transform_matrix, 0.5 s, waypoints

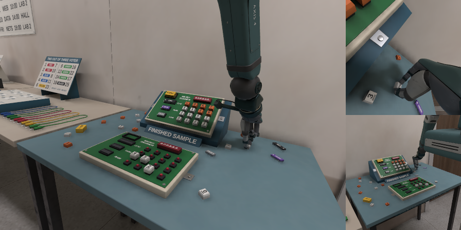R 675 -198 19, -1 -8 -100, 98 -22 0, 7, tips 16 29 125, 16 58 125, 7 44 73. Base. Camera 63 -249 272, 82 50 -29, 53 -85 5
matrix: 0.217 0.976 -0.013 0.675 0.973 -0.217 -0.081 -0.198 -0.082 0.005 -0.997 0.019; gripper: 0.007; thumb: 0.016 0.029 0.125; index: 0.016 0.058 0.125; middle: 0.007 0.044 0.073
base: 0.000 0.000 0.000

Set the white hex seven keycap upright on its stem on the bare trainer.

matrix: 0.209 0.978 -0.010 0.601 0.975 -0.209 -0.082 -0.165 -0.082 0.007 -0.997 0.070; gripper: 0.005; thumb: 0.015 0.030 0.124; middle: 0.007 0.044 0.072
